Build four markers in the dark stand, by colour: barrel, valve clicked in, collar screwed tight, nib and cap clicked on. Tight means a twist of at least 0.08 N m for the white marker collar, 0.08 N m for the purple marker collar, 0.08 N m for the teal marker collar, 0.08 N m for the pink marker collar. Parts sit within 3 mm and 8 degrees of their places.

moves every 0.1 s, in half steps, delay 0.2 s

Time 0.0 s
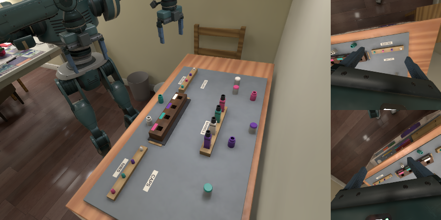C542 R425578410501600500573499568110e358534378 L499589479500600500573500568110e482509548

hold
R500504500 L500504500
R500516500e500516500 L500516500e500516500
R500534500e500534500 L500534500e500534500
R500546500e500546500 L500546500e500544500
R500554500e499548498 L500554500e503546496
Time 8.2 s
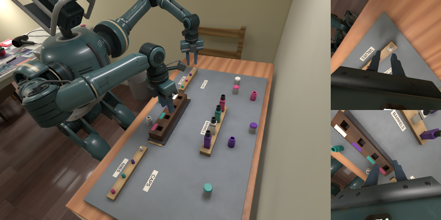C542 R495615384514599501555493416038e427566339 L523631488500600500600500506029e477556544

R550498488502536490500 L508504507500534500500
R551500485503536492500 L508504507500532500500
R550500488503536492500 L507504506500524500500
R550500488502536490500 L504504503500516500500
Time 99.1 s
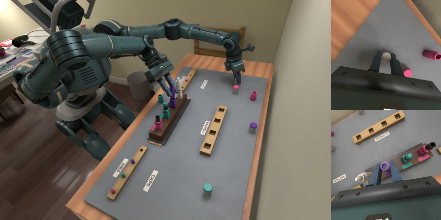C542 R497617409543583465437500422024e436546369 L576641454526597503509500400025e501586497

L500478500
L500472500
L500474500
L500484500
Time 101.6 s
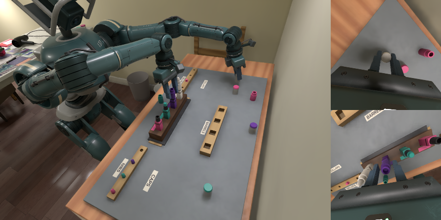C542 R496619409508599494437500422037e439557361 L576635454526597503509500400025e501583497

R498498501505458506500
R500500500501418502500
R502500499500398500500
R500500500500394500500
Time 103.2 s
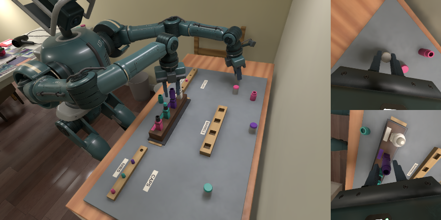C542 R496619410500600500594500535037e442570358 L576635454526597503509500400025e501583497

R500500500501396502500
R500500500500396500500
R500500500500394500500
R500500500501394502500
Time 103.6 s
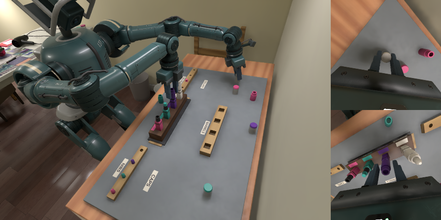C542 R496619410500600500543500590037e443573357 L576635454526597503509500400025e501583497

R501500502503394501500
R500500500502404499500
R499500498500438500500
hold
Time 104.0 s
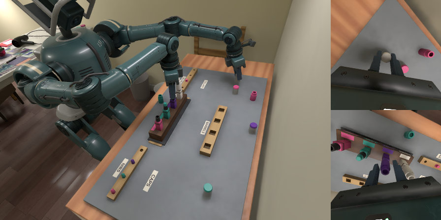C542 R496619410500600500470500595037e443575357 L576635454526597503509500400025e501583497

R501500502500496500500
R501500502500500500476
R500500500
hold
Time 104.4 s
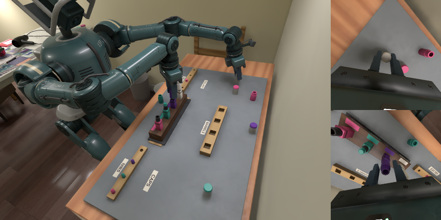C542 R496619410500600500460500591035e443575357 L576635454526597503509500400025e501583497

hold
hold
hold
R500500500500508500500
R500500500500546500500
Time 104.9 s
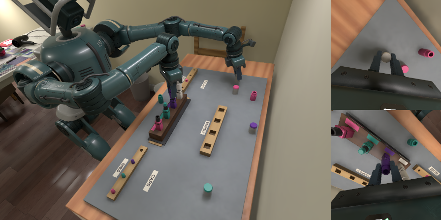C542 R496619410500600500460500592024e443575357 L576635454526597503509500400025e501583497

R500500500499588498500e497486499
R500500500497610499500
R499500498498614501500
R499500498498614501500
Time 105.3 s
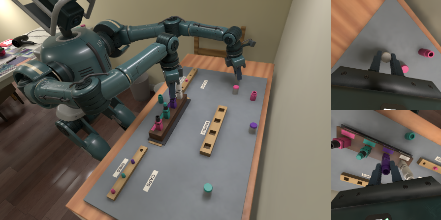C542 R496619410500600500502500600024e443573357 L576635454526597503509500400025e501583497

R499500498498614501500
R500500500498614501500
R500500500498614501500
R499500498497616499500
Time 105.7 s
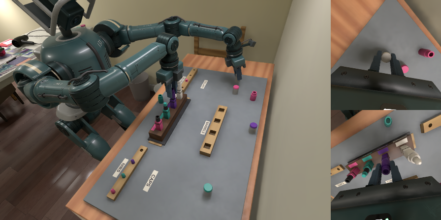C542 R496619410500600500568500573024e442572357 L576635454526597503509500400025e501583497

R499500498497614499500e497482504
R499500498498614501500
R499500498498614501500
R500500500498616501500
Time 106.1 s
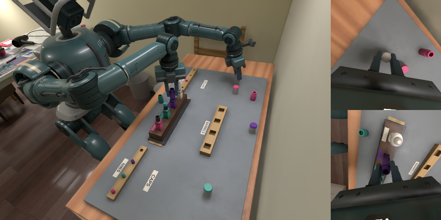C542 R496619410500600500599500489024e442569358 L576635454526597503509500400025e501583497

R498500501498614501500
R498500501498614501500
R498500501500614500500e495478504
R498500501500614500500
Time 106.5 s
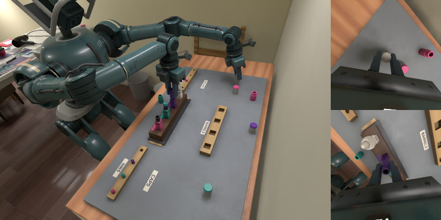C542 R496619410500600500558500419024e441566358 L576635454526597503509500400025e501583497

R498498501500614500500
R500498500498614501500
R500498500500614500500
R498500501500614500500
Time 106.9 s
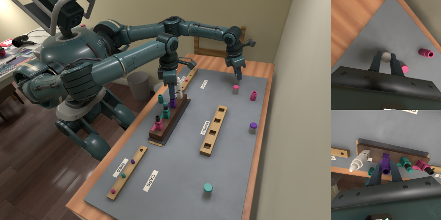C542 R496619410501600500479500402024e440562359 L576635454526597503509500400025e501583497

R498500501500614500500
R500500500499614503500
R500500500501614502500
R500500500500614500500e492472512
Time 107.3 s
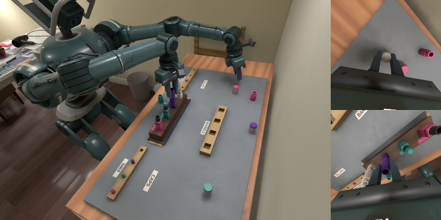C542 R496619410501600500413500450024e439558361 L576635454526597503509500400025e501583497

R498498501500608500500
R500498500498568501500 L500500500
R500500500500526500500
hold
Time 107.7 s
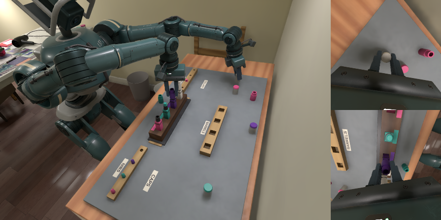C542 R496619410500600500402500519024e438554363 L576635454526597503509500400025e501583497

hold
R500500500500498500511
hold
hold
